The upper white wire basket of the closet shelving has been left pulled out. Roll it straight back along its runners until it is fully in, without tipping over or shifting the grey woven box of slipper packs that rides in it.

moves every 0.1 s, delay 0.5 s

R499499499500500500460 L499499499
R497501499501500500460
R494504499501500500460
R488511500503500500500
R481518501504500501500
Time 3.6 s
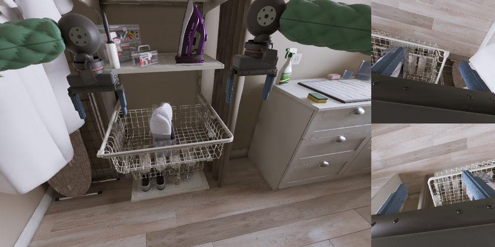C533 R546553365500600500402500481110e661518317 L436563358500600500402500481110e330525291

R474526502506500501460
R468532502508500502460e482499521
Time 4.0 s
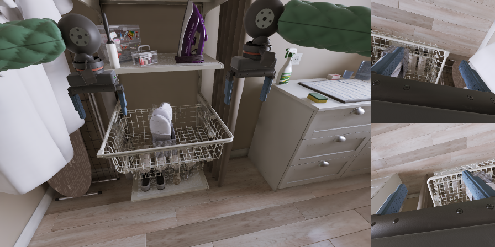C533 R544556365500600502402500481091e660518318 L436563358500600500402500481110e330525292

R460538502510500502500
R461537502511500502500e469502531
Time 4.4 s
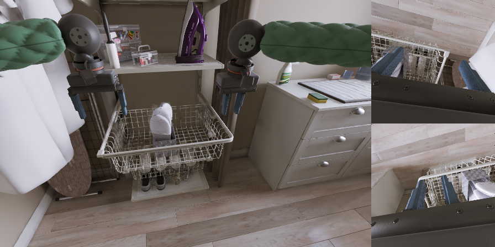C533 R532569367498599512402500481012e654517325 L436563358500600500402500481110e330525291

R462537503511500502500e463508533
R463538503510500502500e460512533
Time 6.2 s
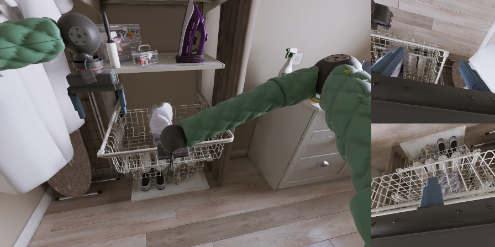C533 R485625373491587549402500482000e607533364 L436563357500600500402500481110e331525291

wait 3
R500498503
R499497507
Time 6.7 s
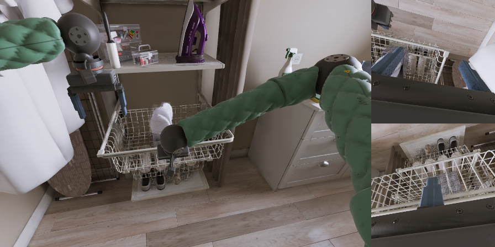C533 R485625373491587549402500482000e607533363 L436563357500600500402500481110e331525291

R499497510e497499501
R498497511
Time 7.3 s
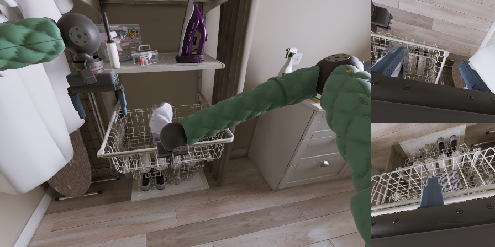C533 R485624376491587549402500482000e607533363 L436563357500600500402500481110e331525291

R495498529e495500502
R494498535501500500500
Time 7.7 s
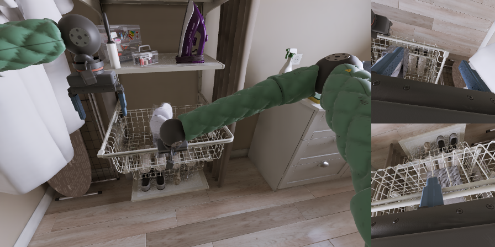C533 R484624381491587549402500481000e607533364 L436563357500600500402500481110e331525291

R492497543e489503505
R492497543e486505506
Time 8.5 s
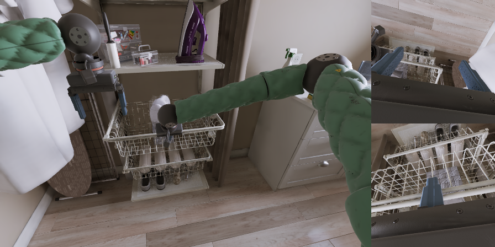C533 R478624410491587548402500481000e601533366 L436563357500600500402500481110e331525291

R494496535e483508506
R496496528e486508505
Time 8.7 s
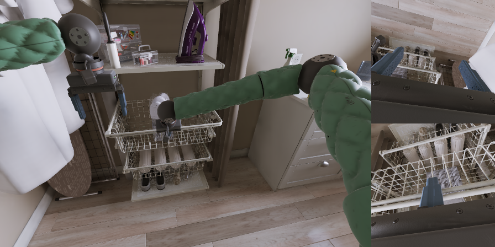C533 R476624419491587548402500481000e598534367 L436563357500600500402500481110e331525291

R497496522e488506504
R498496517
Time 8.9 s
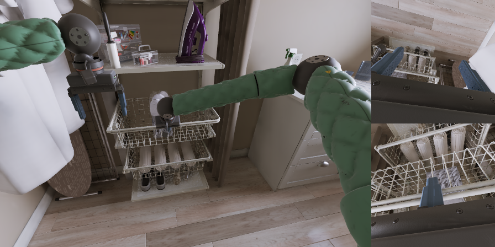C533 R475624427491587548402500481000e595535368 L436563357500600500402500481110e331525291

R499496513
R499496511
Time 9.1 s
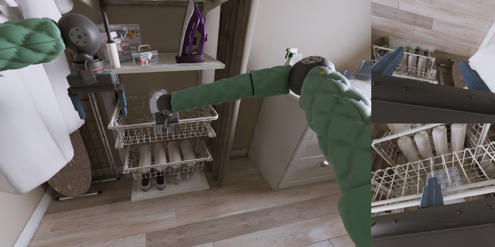C533 R473624433491587548402500481000e593536369 L436563357500600500402500481110e331525291

R499496511
R499496510
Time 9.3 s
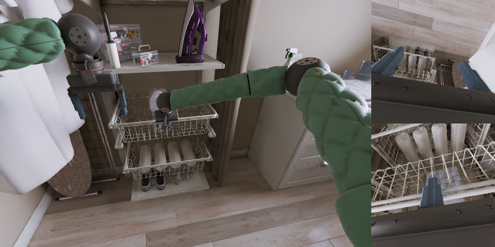C533 R473624438491587548402500481000e591536369 L436563357500600500402500481110e331525291

hold
hold
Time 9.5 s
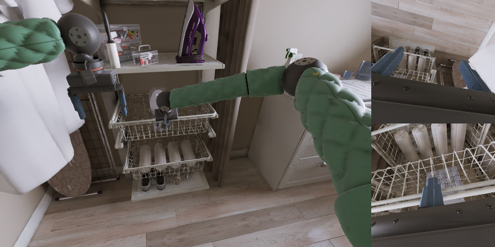C533 R472624440491587548402500481000e590537369 L436563357500600500402500481110e331525291

hold
hold
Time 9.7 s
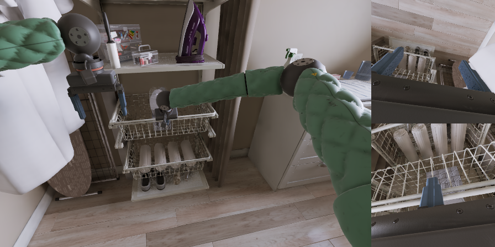C533 R472624441491587548402500481000e589537370 L436563357500600500402500481110e331525291

R501496504
R502495498502500501540
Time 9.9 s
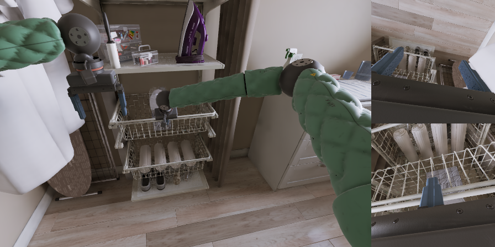C533 R472624442491587548402500481000e589537370 L436563357500600500402500481110e331525291

R504494487502500501540
R506493475501500500540e506497498
R508492462501500500540e511494496
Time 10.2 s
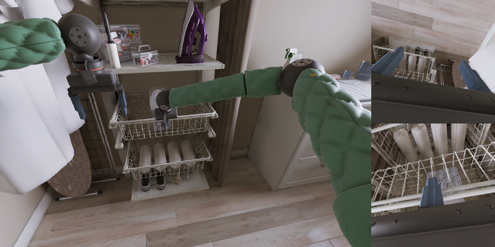C533 R472624442491587548402500481000e589537370 L436563357500600500402500481110e331525291

R509489457501500500540e514494495 L501497498
R510489457500500500540e514495495
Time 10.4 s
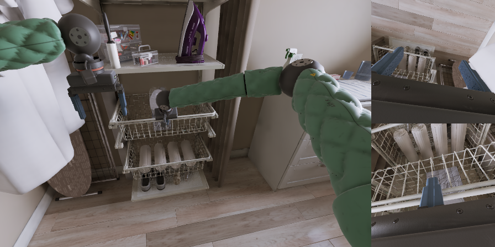C533 R472624441491587548402500481000e589537370 L436563357500600500402500481110e331525291

R508489462499500500540e510495496
R507489468499500500532e507497497
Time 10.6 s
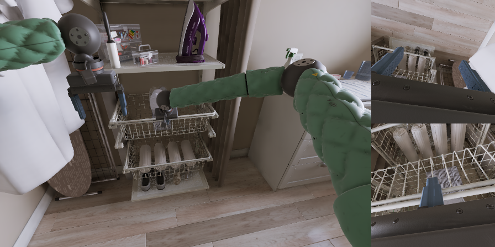C533 R473623438491587549402500481007e592536368 L436564357500600500402500481110e331525290

R506490475e504498498
R504492483e502499499
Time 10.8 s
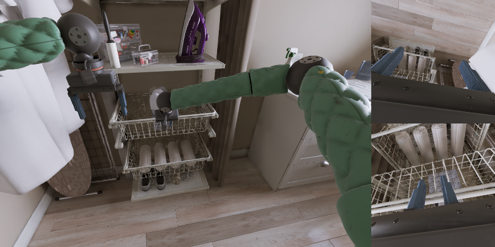C533 R474621430491586550402500481049e596533367 L436563357500600500402500481110e331525290

R503494489
R502497495
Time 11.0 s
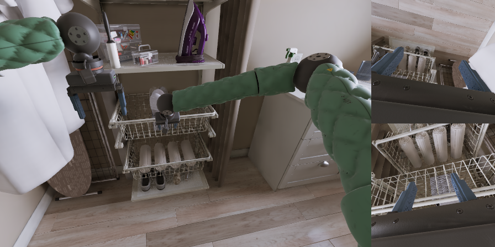C533 R476619422490586550402500481088e599531366 L436563357500600500402500481110e331525291

hold
hold
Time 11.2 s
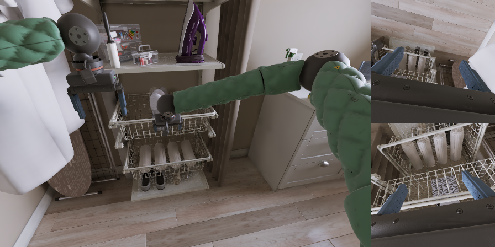C533 R477617415490587549402500481110e601530365 L436563357500600500402500481110e331525291

hold
hold
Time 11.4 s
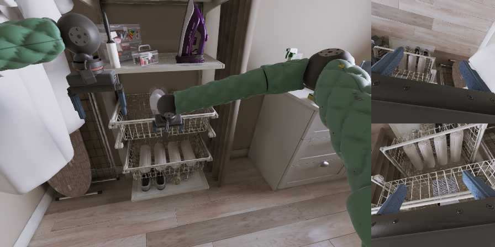C533 R478616412491587549402500481110e602529364 L436563357500600500402500481110e331525291

hold
hold
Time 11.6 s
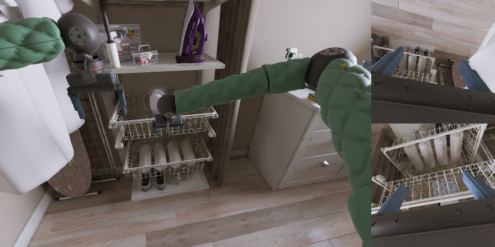C533 R478616412491587549402500481110e602529364 L436563357500600500402500481110e331525291

hold
hold
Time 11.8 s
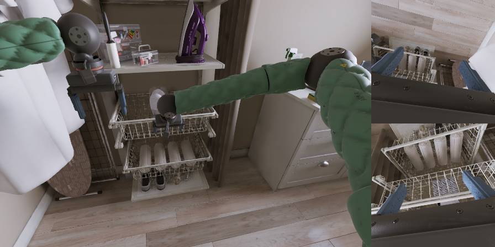C533 R478616412491587549402500481110e602529364 L436563357500600500402500481110e331525291

hold
hold
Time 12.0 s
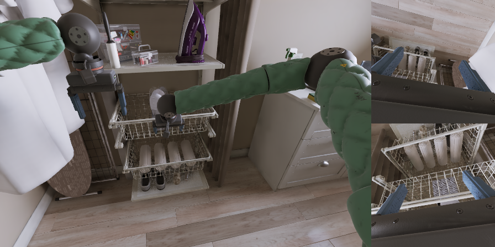C533 R478616412491587549402500481110e602529364 L436563357500600500402500481110e331525291

hold
hold
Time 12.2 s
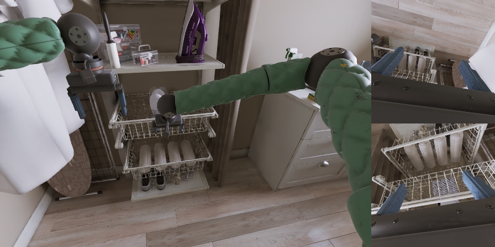C533 R478616412491587549402500481110e602529364 L436563357500600500402500481110e331525291

hold
hold
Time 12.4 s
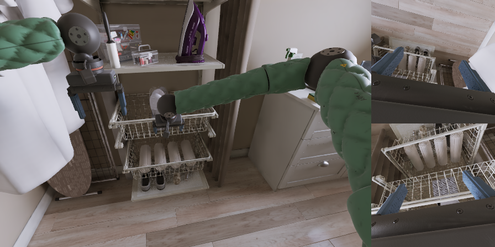C533 R478616412491587549402500481110e602529364 L436563357500600500402500481110e331525291

done
